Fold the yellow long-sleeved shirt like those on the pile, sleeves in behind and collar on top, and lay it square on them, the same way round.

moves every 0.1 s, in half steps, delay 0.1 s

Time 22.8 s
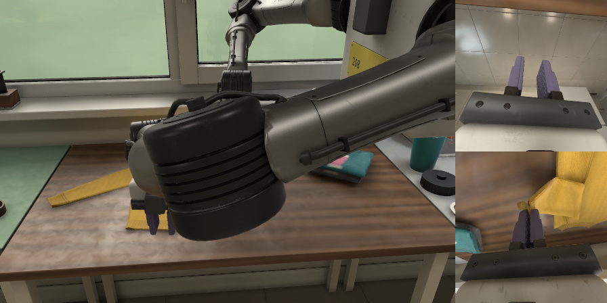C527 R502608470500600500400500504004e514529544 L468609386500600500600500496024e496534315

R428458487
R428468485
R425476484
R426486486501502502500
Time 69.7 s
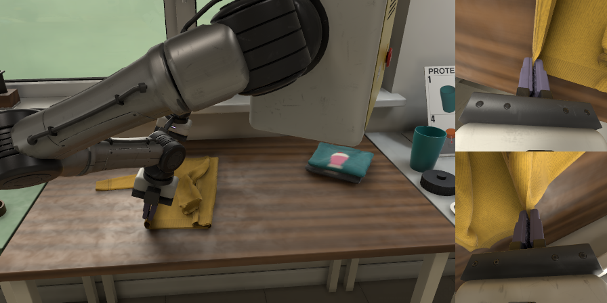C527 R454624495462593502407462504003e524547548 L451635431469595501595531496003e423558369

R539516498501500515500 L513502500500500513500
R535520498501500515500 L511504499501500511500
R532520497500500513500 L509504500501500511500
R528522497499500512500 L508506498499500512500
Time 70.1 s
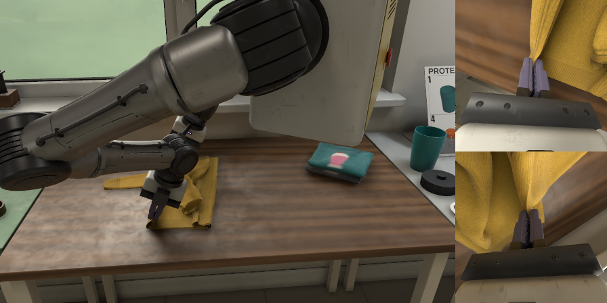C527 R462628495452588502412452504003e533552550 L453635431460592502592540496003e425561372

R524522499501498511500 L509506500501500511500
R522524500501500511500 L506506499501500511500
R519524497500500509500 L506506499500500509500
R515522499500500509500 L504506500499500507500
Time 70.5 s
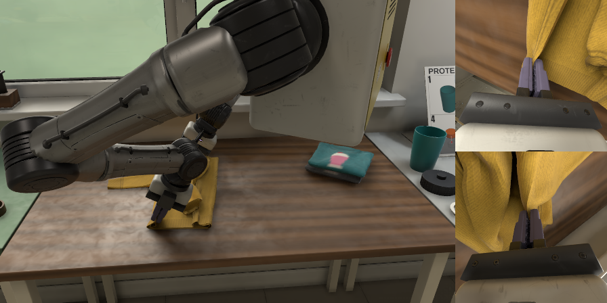C527 R468633495446584502416446504003e539557550 L455637431453588502588547496003e427563375

R512518501501500506500 L503506501501500506500
R509512500
hold
hold
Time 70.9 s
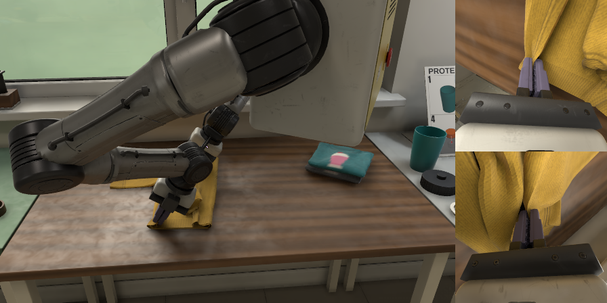C527 R470636495443582502418443503003e541559549 L456638431450587502587550496003e428564375

hold
L502500499
L502500499500500500527e499494507
Le499494507
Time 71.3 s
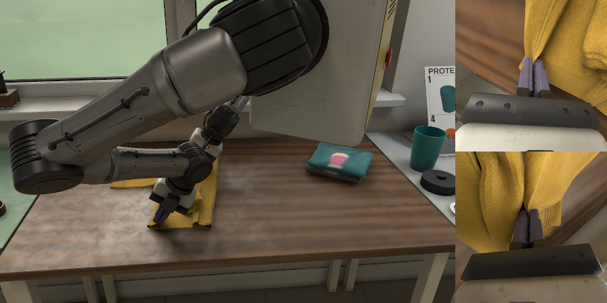C527 R470636495443582502418443503003e541559549 L456638431450587502587550496003e427564376

hold
hold
hold
hold
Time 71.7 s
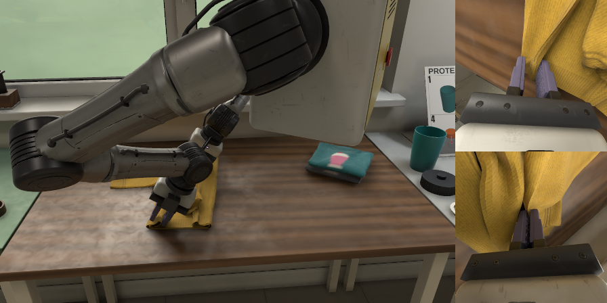C527 R470636495443582502418443503003e541559549 L456637431450587502587550496029e427563376

hold
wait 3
L504494500
L514480497
L521470498
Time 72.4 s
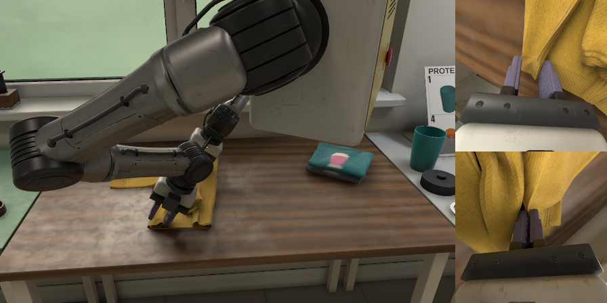C527 R470636495443582502418443503003e541559549 L456637431450587502587550496030e427563376

L520466499
L511464504499500498500
L499462507499500489500
L486462516498500483500
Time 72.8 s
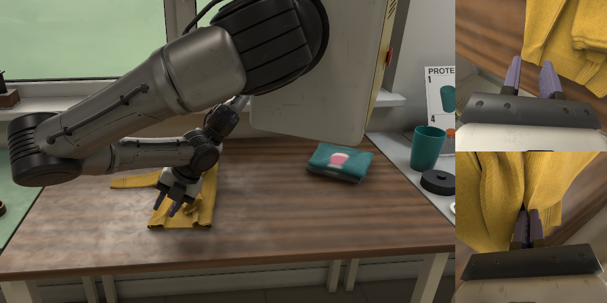C527 R470636495443582502418443503003e541559549 L460628431453588502588547496030e426560377

L472462525498500479500
L462464535499500476500
L454468541499500476500e480458492
L451478545500500478500e486464498
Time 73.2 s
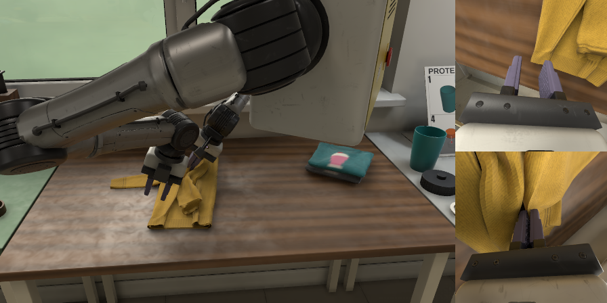C527 R470636494443582502418443503003e541559549 L452620438468595501595532496030e422552374

L453488544499498480500
L454496543499496485500
L456502542500496487500
L454504543501496488500
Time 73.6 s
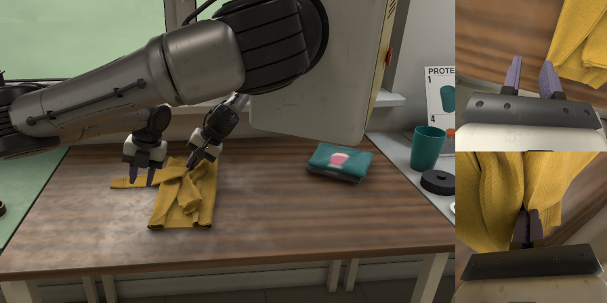C527 R470636495443582502418443503003e541559549 L443619446479598500598521498030e421549375

L452504542502496490500
L454506543500496491500
L454510541500496491500
L456514542500496491500
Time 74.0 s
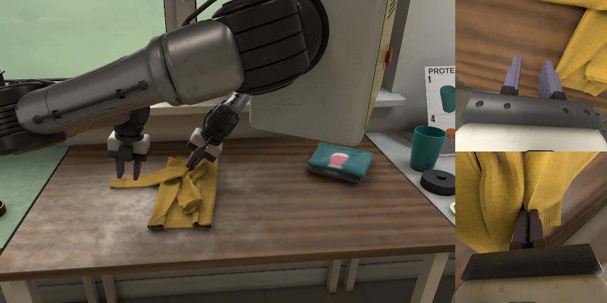C527 R470636495443582502418443503003e541559549 L433620455487599500599513500030e421549379

L457516539500496491500
L460518540501496493500e513508534
L461522538501496493500e513506536
L462524535501496493500
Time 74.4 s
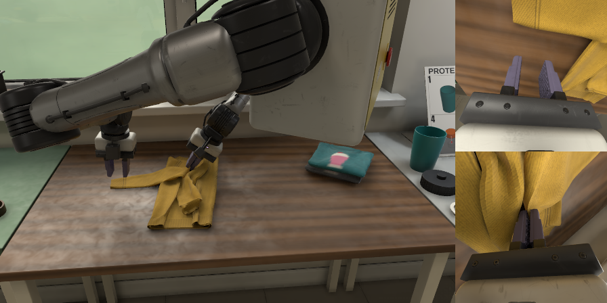C527 R470636495443582502418443503003e541559549 L424624463493600499600507503030e424551385

L464524531501496493500
L468526530502498495500
L471526528502498495500
L479522521
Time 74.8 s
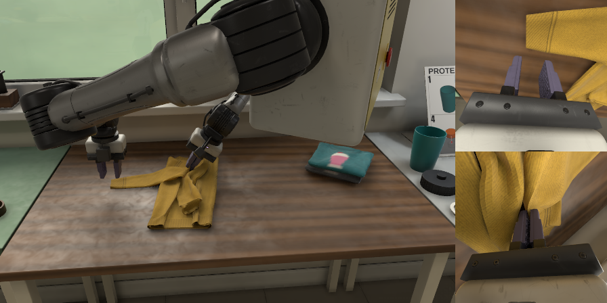C527 R470636495443582502418443503003e541559549 L417629470499600500600501506030e428554393

L490510512
L496502502500500500500
hold
hold
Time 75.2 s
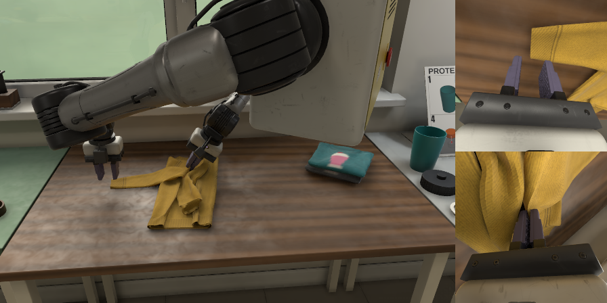C527 R470636494443582502418443503003e541559549 L415631472500600500600500506030e430556397

L505504506500496500500
L511506513500492500500
L517510516500490500500
L516514514500490500500
